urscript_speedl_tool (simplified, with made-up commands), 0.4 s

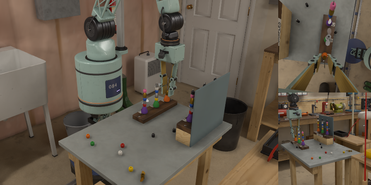R 146 595 1276, 0 100 0, -72 0 69, 29. Camera 682, 0 43 90, 100 -1 0

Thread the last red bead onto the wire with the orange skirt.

speedl(in_tool([0.000, -0.001, -0.083, 0.00, 0.00, 0.00]), a=5)
rq_move(212)
